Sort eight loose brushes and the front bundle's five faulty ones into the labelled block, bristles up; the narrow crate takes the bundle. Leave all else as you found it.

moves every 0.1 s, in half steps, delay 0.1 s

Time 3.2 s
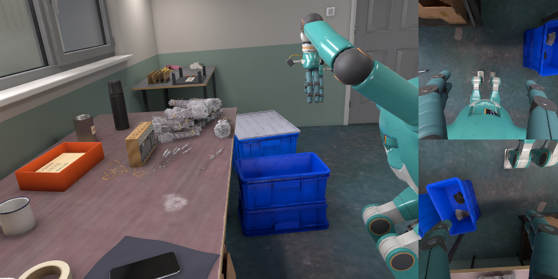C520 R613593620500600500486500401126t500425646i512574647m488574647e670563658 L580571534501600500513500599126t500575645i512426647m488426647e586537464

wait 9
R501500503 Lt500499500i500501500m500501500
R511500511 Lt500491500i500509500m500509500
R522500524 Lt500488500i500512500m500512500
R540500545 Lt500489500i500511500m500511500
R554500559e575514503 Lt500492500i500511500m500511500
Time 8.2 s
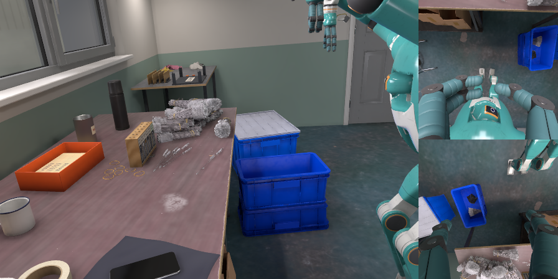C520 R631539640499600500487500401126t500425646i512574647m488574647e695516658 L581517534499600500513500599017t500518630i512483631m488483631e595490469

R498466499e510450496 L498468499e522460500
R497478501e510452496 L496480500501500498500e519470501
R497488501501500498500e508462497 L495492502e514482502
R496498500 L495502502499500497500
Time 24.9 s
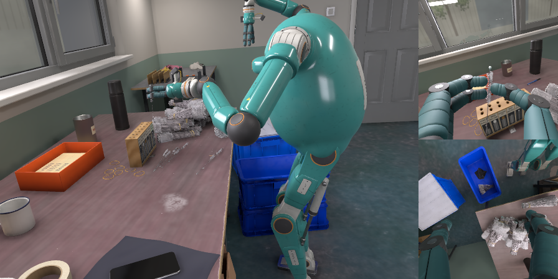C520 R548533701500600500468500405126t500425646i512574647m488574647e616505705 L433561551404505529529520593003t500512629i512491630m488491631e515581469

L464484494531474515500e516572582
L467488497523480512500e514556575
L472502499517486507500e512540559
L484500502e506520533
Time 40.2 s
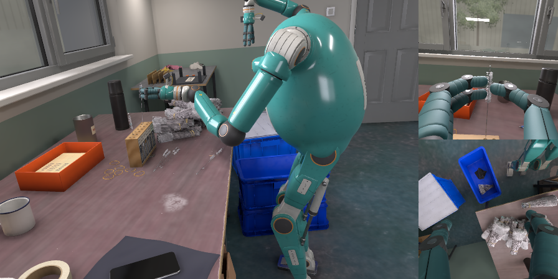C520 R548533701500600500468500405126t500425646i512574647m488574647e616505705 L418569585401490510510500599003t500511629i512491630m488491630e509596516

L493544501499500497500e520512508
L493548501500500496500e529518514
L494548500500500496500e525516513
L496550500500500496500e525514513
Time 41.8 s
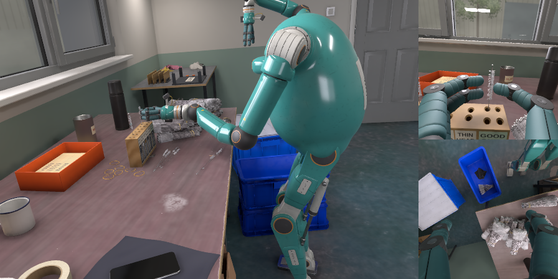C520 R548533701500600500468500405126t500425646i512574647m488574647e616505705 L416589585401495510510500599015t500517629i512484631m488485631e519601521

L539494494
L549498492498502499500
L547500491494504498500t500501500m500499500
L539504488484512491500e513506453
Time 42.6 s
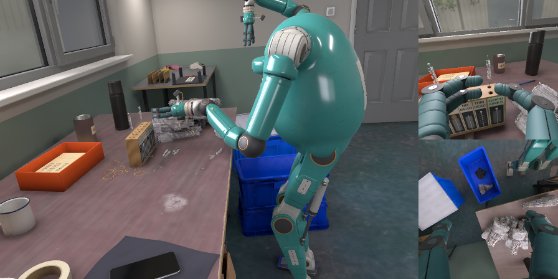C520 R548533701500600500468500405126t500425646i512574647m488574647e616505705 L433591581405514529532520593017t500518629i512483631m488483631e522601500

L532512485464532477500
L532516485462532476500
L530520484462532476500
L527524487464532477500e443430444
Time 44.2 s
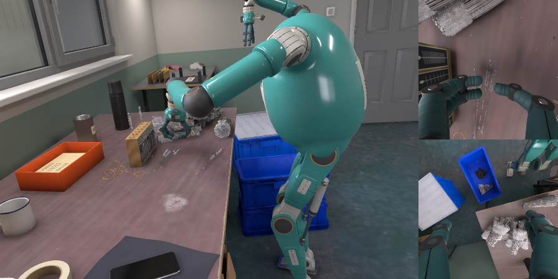C520 R548533701500600500468500405126t500425646i512574647m488574647e616505705 L452619572492599511597510479018t500518629i512483631m488483631e482559496

L504522500479518487500
L503514499488512493500
L501508498493506497500
hold
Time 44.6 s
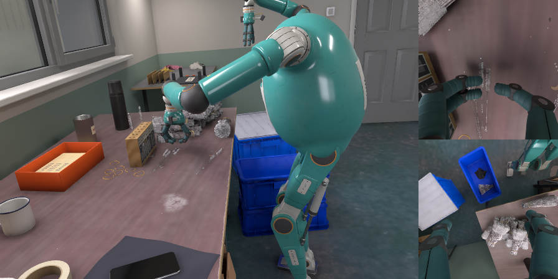C520 R548533701500600500468500405126t500425646i512574647m488574647e616505705 L452623571500600500595500469018t500518629i512483631m488483631e480559502

hold
hold
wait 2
L501510498502500505500m500501500
L502520494505498515500
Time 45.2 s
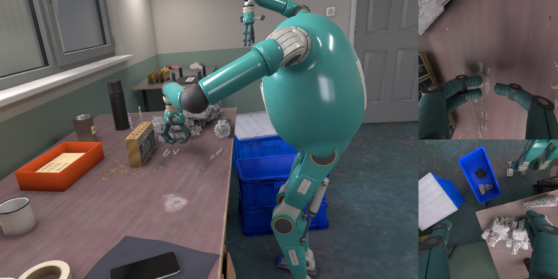C520 R548533701500600500468500405126t500425646i512574647m488574647e616505705 L452624571498600501595502469017t500518629i512483631m488483631e480559502

L506528492508496523500
L505532493509496525500t500499500
L504528495507498520500
L503520497504498510500
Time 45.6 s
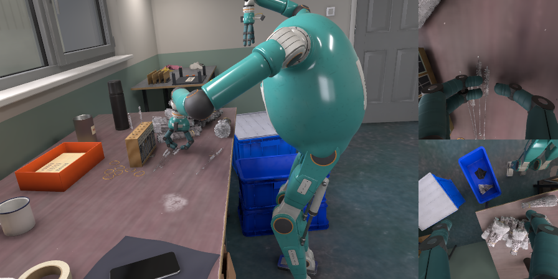C520 R548533701500600500468500405126t500425646i512574647m488574647e616505705 L453630570482598505594519471017t500518629i512483631m488484631e484563496

L501516498
L500516500499500502500
L500510500
hold
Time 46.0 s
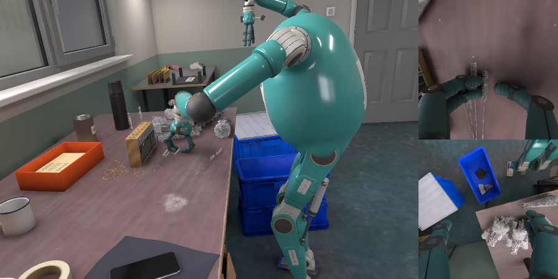C520 R548533701500600500468500405126t500425646i512574647m488574647e616505705 L453632570480598506594521472016t500517629i512483631m488484631e485565495

L503506499498502495500t500501501
L508506497498506490500
L513506495498508488500m500499500
L514506493498508490500t500502502
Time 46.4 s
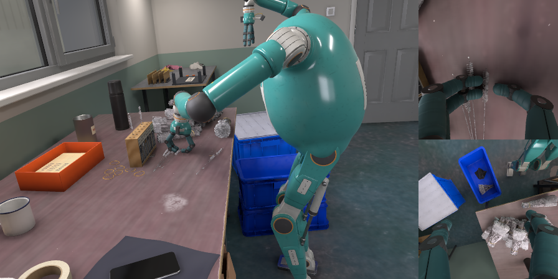C520 R548533701500600500468500405126t500425646i512574647m488574647e616505705 L455632569486599505594515468015t500516628i512483631m488484631e484564495

L509506495496506494500t500503502
Lt500504503
L503504497
Lt500499503i500504500m500504500
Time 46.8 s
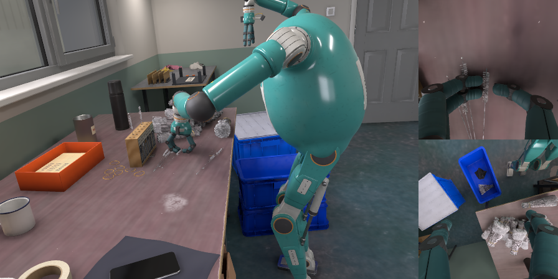C520 R548533701500600500468500405126t500425646i512574647m488574647e616505705 L456633569488599504593512466015t500515628i512483631m488483631e484564496

Lt500497502i500505500m500505500
Lt500497501i500505500m500505500
Lt500497501i500505500m500505500
Li500505500m500505500
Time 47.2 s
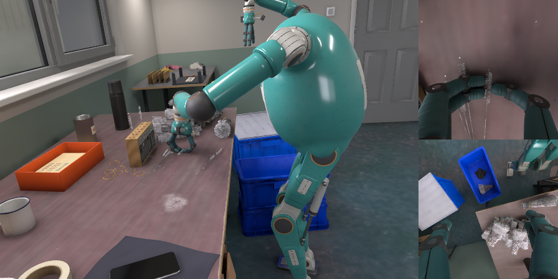C520 R548533701500600500468500405126t500425646i512574647m488574647e616505705 L456633568489599504593512466006t500512628i512488631m488488631e484564496

Lt500503501i500501500m500501500
Lt500500499i500502498m500501498
Lt500497498i500503497m500503497
Lt500496498i500504497m500504497
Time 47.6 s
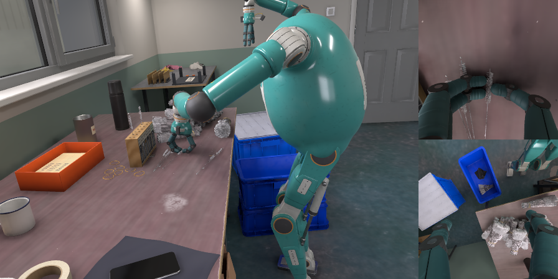C520 R548533701500600500468500405126t500425646i512574647m488574647e616505705 L456633568489599504593512466005t500512628i512490630m488489630e484564496

hold
Lt500496499m500504499
Li500504499
hold
L500500500i500505498m500504498
L500484500
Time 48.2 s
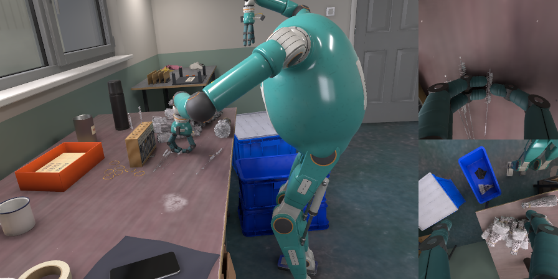C520 R548533701500600500468500405126t500425646i512574647m488574647e616505705 L456633568488599504593512466004t500512628i512490630m488490630e484564496

L498464499502498501500
L496448500506496502500t500494497m500504499e492472484
L494444498511492505500
L491440496523484512500
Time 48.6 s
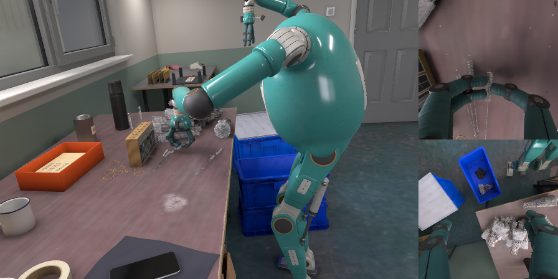C520 R548533701500600500468500405126t500425646i512574647m488574647e616505705 L455623568486599508594516469003t500512629i512491630m488491630e483560492

L484438496532476517500
L483434495539470520500
L480430496543468522500
L481426494543468522500
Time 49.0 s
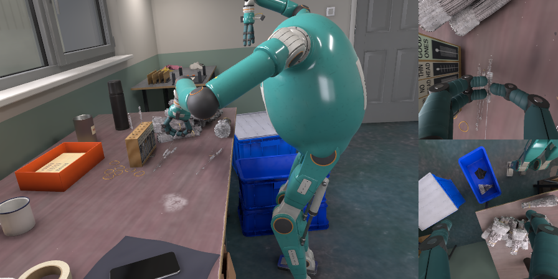C520 R548533701500600500468500405126t500425646i512574647m488574647e616505705 L451608568468590529594535496003t500512629i512491630m488491630e488558479

L482426497543468522500
L482428497543468522500
L480430496543468522500
L479432498543468522500e533526479
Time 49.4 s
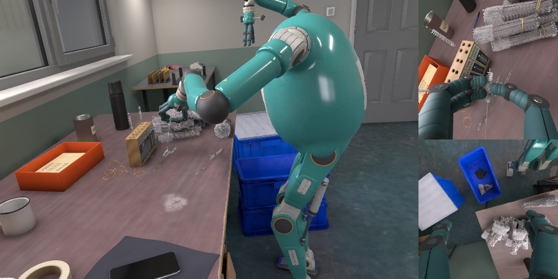C520 R548533701500600500468500405126t500425646i512574647m488574647e616505705 L446592568445571544583546531003t500512629i512491630m488491630e496560470

L481434499542468524500e530538491
L481436499542466524500e531552504
L481440499543466522500e532564517
L478440500544468525500e533570529
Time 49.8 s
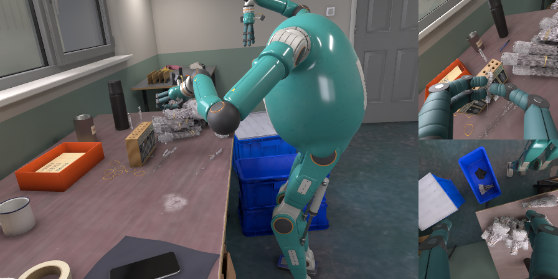C520 R548533701500600500468500405126t500425646i512574647m488574647e616505705 L441577568423544546563543564003t500512629i512491630m488491630e502570471

L478448500542468524500e533576542
L478450502542466524500e533576557
L476452501542466524500e533574568
L475460503542468524500e533568577
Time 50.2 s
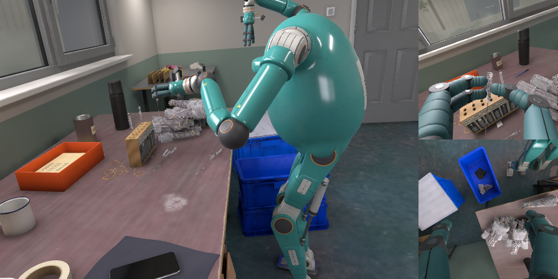C520 R548533701500600500468500405126t500425646i512574647m488574647e617505705 L436565567407516535538528588003t500512629i512491630m488491630e509586482

L473468502541468521500t500494496i500504499e530562579
L471472503537472520500e524546577
L468484504530476517500e517532568
L468492504521482513500e509520551
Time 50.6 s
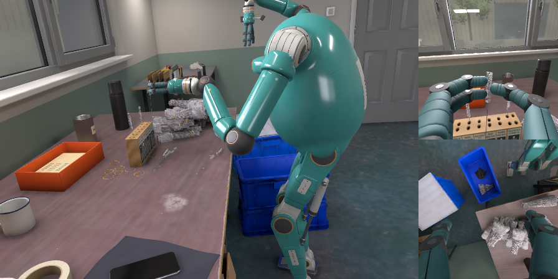C520 R548533701500600500468500405126t500425646i512574647m488574647e616505705 L430559568401495516516506599003t500511629i512491631m488491630e514596498

L472500504513488510500e503512536
L484502502
hold
L500498500502500501500
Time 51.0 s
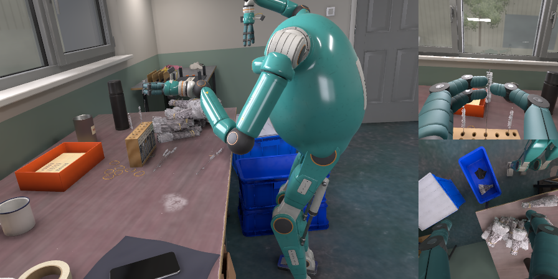C520 R548533701500600500468500405126t500425646i512574647m488574647e616505705 L426558568401490510510500599003t500511629i512491631m488491630e514597503

hold
hold
L481502503
L465502505499500502500
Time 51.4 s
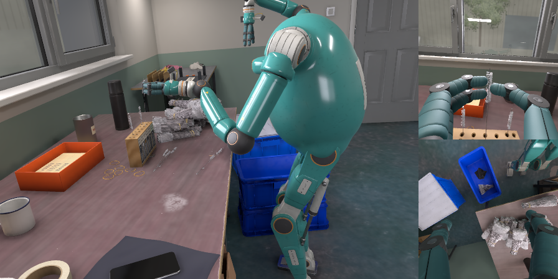C520 R548533701500600500468500405126t500425646i512574647m488574647e616505705 L424559568401489510510500599003t500511629i512491631m488491630e513597503

L465504505
L474508505499500502500
L486510503
L496512500
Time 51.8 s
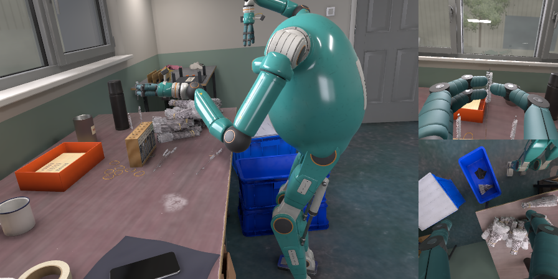C520 R548533701500600500468500405126t500425646i512574647m488574647e616505705 L419560569401488510510500599003t500511629i512491631m488491630e511596505

L500514500e503500493
L500516500
L498510499
hold
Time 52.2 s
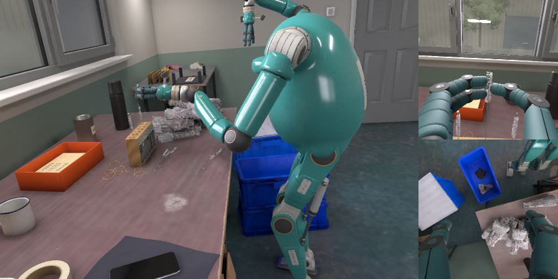C520 R548533701500600500468500405126t500425646i512574647m488574647e616505705 L418563569401488510510500600003t500511629i512491631m488491630e512597504

hold
hold
L497516501t500493495
L496532500499500497500
L495542502500500496500e520514508
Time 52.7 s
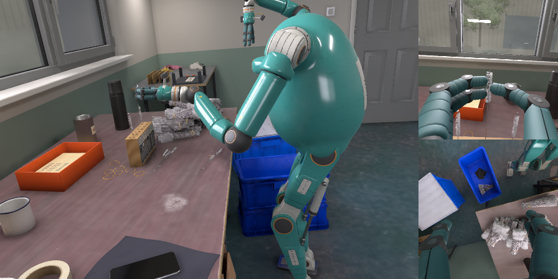C520 R548533701500600500468500405126t500425646i512574647m488574647e616505705 L418565569401488510510500600003t500511629i512491631m488491630e513597504

L493544501500500496500e530518517
L493546501e529518514
L494546500500500496500e528516516
L494552500e534518523
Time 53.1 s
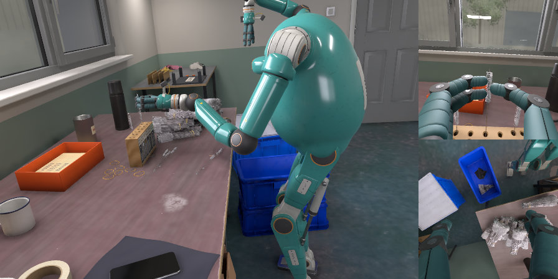C520 R548533701500600500468500405126t500425646i512574647m488574647e616505705 L417575569401491510510501599003t500511629i512491631m488491630e519601508

L494546500500500496500e534518527
L496548500e536518528
L497542501e533514529
L497532501499500497500e527510524
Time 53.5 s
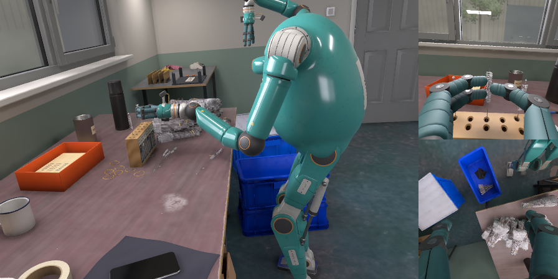C520 R548533701500600500468500405126t500425646i512574647m488574647e616505705 L415585569401494510510500599003t500511629i512491631m488491630e527605514

L500522500t500495496i500503499m500503499e517506516
Lt500498499i500501500m500501500e510504506
L504504500t500501500i500499500m500499500
Lt500502500i500498500m500498500
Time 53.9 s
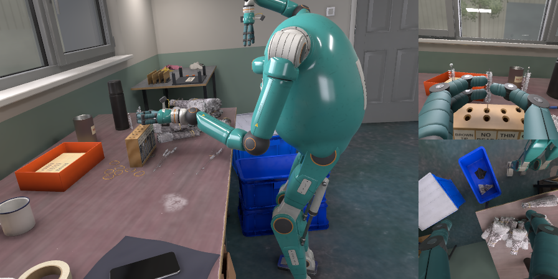C520 R548533701500600500468500405126t500425646i512574647m488574647e616505705 L415589569401495510510501599004t500512629i512491631m488491631e529605517

Lt500504500i500496500m500496500
Lt500505500i500493500m500494500
hold
hold
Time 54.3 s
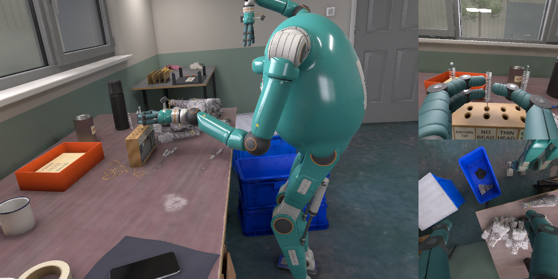C520 R548533701500600500468500405126t500425646i512574647m488574647e616505705 L416589570401495510510501599012t500516629i512486631m488486631e529605516

Lm500498500
hold
L510498498t500501501
L528496496
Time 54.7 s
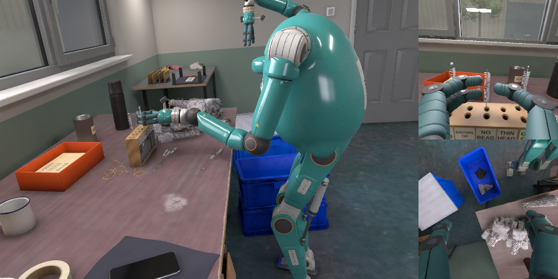C520 R548533701500600500468500405126t500425646i512574647m488574647e616505705 L416589569401495510510501599016t500517629i512483631m488484631e530606516

L543496496
L549498496498502499500
L545502497492508494500
L536504497481516488500e494494435
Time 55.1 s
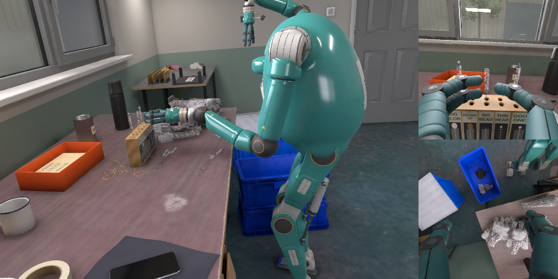C520 R548533701500600500468500405126t500425646i512574647m488574647e616505705 L426588569401497513513503599017t500518630i512483631m488483631e537608512

L529506499473524482500
L530508501468530478500
L533512505464532477500
L533514505464532477500
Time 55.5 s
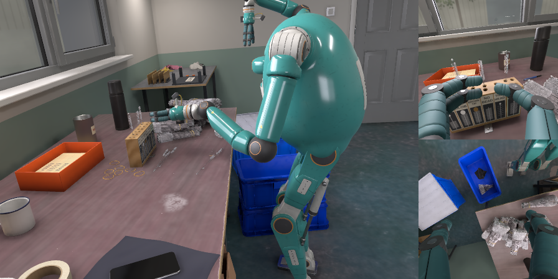C520 R548533701500600500468500405126t500425646i512574647m488574647e616505705 L433591569406517531534521592017t500518630i512483631m488483631e528602493

L531518504465532475500
L528522505465530475500
L527526507462530476500e432434450
L526530506463532474500
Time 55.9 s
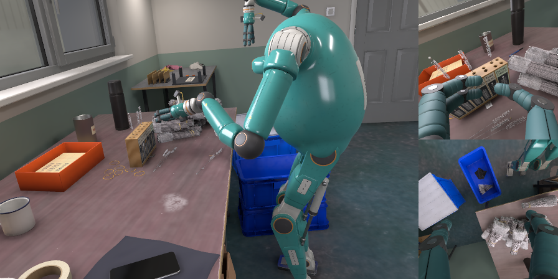C520 R548533701500600500468500405126t500425646i512574647m488574647e616505705 L440596571421543543558535573017t500518630i512483631m488483631e515589480

L520530504463534474500
L515530506462536471500
L510530506458536470500
L510532506458536470500
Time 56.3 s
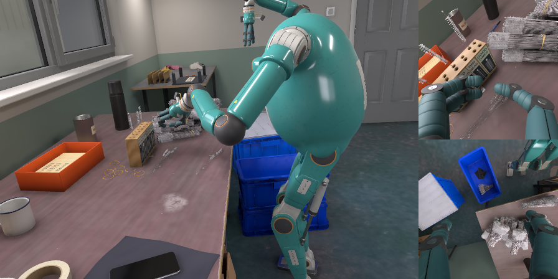C520 R548533701500600500468500405126t500425646i512574647m488574647e616505705 L444604572444570543582538544017t500518630i512483631m488483631e500574477

L510534506458536472500
L508536508458536472500
L507540509458536470500
L509542510458536470500
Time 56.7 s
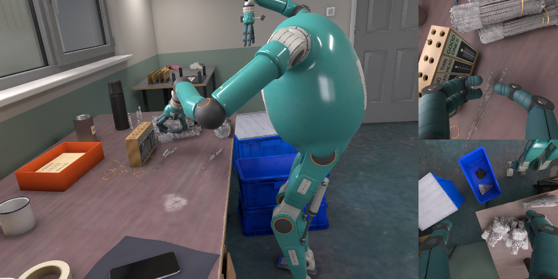C520 R548533701500600500468500405126t500425646i512574647m488574647e616505705 L446612572472591529596527509017t500518630i512483631m488483631e489565486

L507542509461536473500
L507538509464532477500
L506532507470526479500
L505524504476520484500
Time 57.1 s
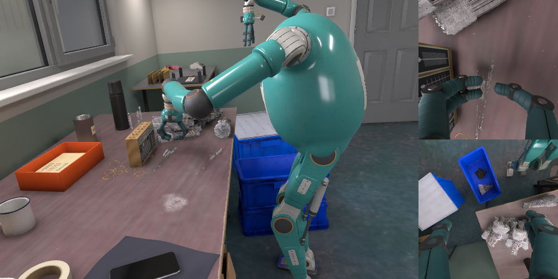C520 R548533701500600500468500405126t500425646i512574647m488574647e616505705 L448620574495600508598507481017t500518630i512483631m488483631e482562501

L501516503484512491500
L501510503491508496500
hold
L500502500
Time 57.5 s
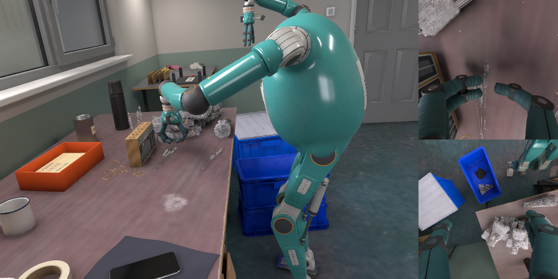C520 R548533701500600500468500405126t500425646i512574647m488574647e616505705 L449623574500600500596500474017t500518630i512483631m488483631e480561506

L500500500500500500500
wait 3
L498514504502498505500
L498530510504498512500
L502538512504498517500
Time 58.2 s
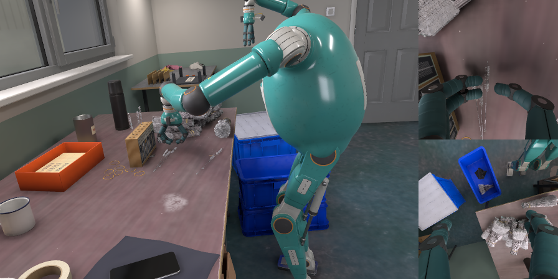C520 R548533701500600500468500405126t500425646i512574647m488574647e616505705 L449626575496600501597504475017t500518630i512483631m488483631e481563506

L502536512504498517500
L501530507504498510500
L498522504
hold
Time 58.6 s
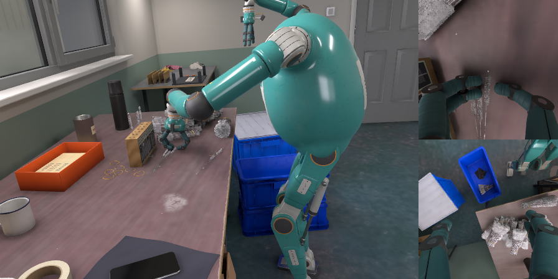C520 R548533701500600500468500405126t500425646i512574647m488574647e616505705 L448632576488599503596513476017t500518629i512483631m488483631e483567506

L500506500
Lt500496501i500505500m500504500
Lt500496501m500505500
L498504499t500496501i500506499m500505500
